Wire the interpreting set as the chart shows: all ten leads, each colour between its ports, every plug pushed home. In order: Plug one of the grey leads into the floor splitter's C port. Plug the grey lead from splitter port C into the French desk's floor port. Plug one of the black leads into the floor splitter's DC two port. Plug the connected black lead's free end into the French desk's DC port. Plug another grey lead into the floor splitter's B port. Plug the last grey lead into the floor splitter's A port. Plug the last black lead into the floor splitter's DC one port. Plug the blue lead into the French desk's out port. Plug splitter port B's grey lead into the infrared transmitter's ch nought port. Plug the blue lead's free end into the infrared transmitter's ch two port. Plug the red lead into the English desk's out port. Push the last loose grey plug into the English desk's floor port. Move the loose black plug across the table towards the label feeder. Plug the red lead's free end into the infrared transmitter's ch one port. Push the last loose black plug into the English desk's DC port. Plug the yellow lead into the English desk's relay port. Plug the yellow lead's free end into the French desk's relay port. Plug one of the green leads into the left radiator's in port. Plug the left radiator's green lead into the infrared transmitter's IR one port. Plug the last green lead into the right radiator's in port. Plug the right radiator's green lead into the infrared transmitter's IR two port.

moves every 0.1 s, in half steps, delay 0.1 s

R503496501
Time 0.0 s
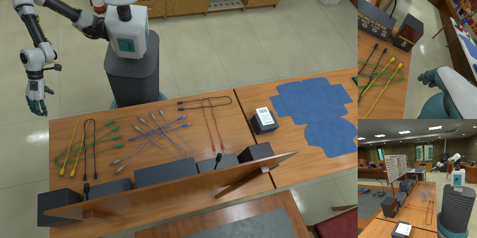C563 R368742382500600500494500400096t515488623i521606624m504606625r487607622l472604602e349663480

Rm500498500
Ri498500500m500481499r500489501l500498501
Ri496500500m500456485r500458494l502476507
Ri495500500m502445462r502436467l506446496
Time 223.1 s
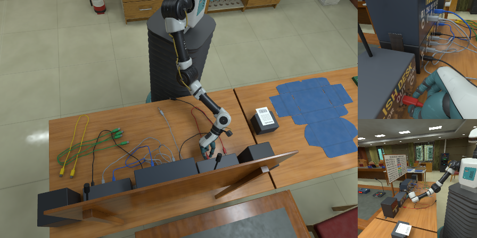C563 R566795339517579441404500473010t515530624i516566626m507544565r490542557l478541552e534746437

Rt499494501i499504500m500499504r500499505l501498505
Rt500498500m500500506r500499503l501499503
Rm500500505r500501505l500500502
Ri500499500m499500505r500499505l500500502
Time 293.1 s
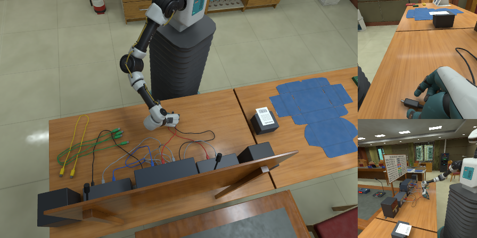C563 R517804405504579562600500493014t515526624i515568625m507543574r490540566l479539560e462735441

hold
hold
hold
hold
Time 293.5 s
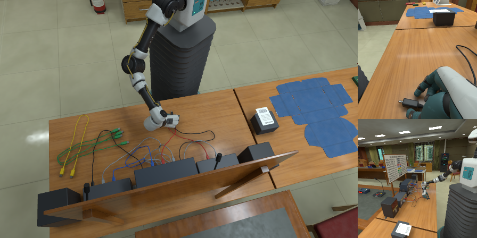C563 R517805405504579561600500493014t516526624i515568625m507543574r490540566l479539560e463736442

hold
Rt499504500i500495500
hold
Rt499504500i500495500
Rt499504500i500494500
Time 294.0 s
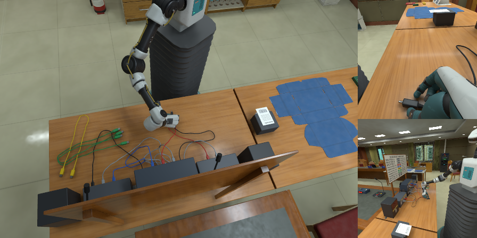C563 R517805405504579561600500493009t516529624i515563626m507543574r490540566l479539560e463736442

Rt499504500
Rt500504500i501494500
R503498501t499505500i501494500
Rt499500500
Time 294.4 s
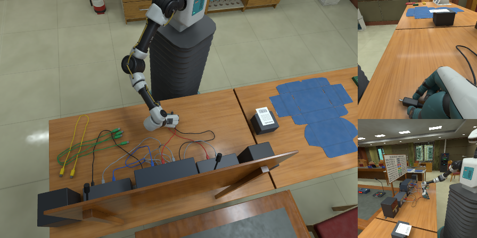C563 R517805405504579561600500493004t516531625i516558626m507543574r490540566l479539560e463736442

Rt500507498i501493498m500500499
Rt500513496i502488495m500500497r500500497l500500498
Rt500516496i502487495l501500497
Rt499511497i501491497m500500497r500500497
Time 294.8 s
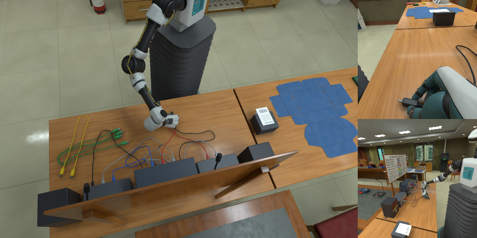C563 R518805405504579561600500493003t516532625i516556626m507543572r490540564l479539558e463736442

Rt499510498i501492498m500500497r500500497l501501497
Rt500511497i502490497m500500497r500500497
Rt499509497i501491497m500500497r500500497l500500498
Rt500511497i502490497m500500497r500500497l500500498
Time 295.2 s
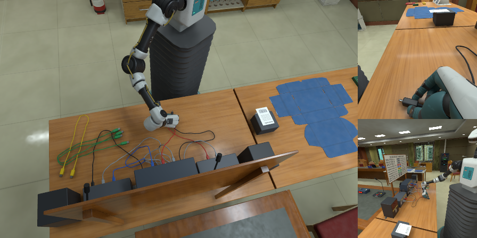C563 R518805405504579561600500493003t516532625i516556626m507543568r490540560l479540555e463736442

Rt499509498i501492498m500500497r500501498
R501494502t500511497i502490497m500501498l500501499
R501476502t500516495i502485494l500501499
R501454502t501519494i503483493m500501499r499501499
R507430505500502500500i503483493m500501498r499501498l500501498
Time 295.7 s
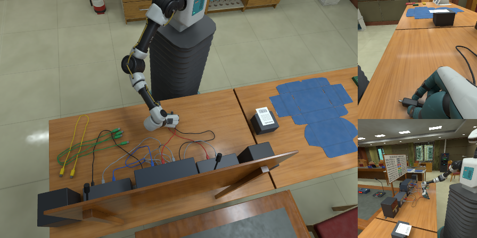C563 R518803405504579561600500493003t515532625i516556626m507544566r490541559l479541553e461734441

R518424515500506500500
R542438539500514500500m500500498r500501498
R566460562500522500500
R587480580502528499500t502521493i504480492r500501499
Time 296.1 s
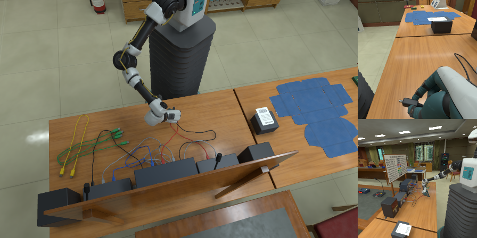C563 R522791409507579561599500488003t515533625i516556626m507545564r490542556l478541551e450725442

R597490581500530500500t501518494i503483493
R606494569500534500500
R612492555500536500500
R620490532501540497500t502521493i504480492
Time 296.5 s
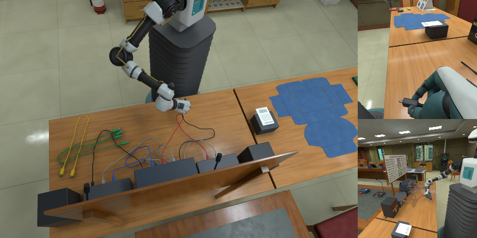C563 R544790424521579558594501465003t515533625i516556626m507545563r490543556l478541551e451734453

R620490512499542498500t502525491i504477490
R623490492500544500500t502523492i504478491
R617490481498544501500t502524491i504476490
R603490471498544501500t503527489i504473487
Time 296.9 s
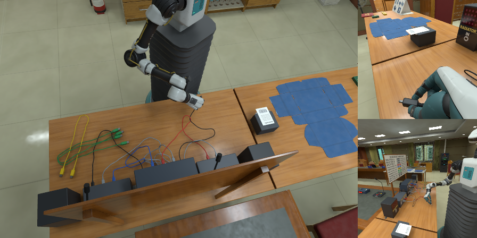C563 R564788424535578551583500444002t515533625i517556626m507545563r490543556l478541551e473754471

R584490466498544501500t504530488i505470485
R562488459500544500500t505533485i505468482
R544486455500544500500t506534484i506467481
R526484452498544501500t507534484i507467482
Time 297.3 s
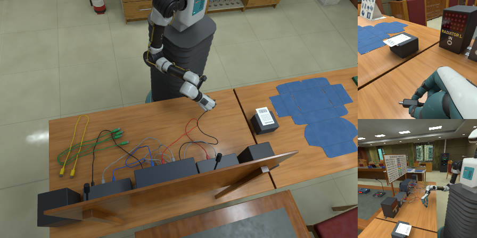C563 R580786416550578538561500421001t513534625i516555626m507545563r490543556l478541551e492759479

R515484448499546503500
R504484445499546503500
R496482443498546501500
R486482441498544501500
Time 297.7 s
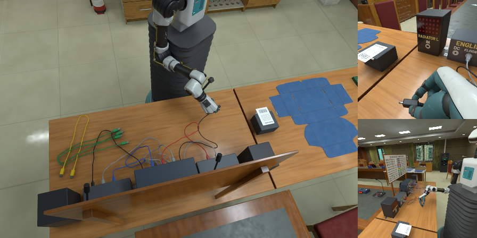C563 R582783407557579524538500408001t514534625i516556626m507545563r490543556l478541551e499760482

R479480441498544501500
R475480441501544502500
R475480441500544500500
R476482443498544501500
